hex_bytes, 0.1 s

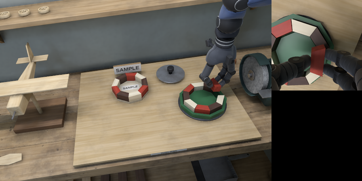R 266 620 674, -1 100 2, 94 0 35, 19, tips 0 -21 176, 15 22 178, -15 21 178. Base. Camera 737, -5 69 72, 100 8 0

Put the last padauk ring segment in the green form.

7E28398168157FA826F82800800800800800800800800800800800800
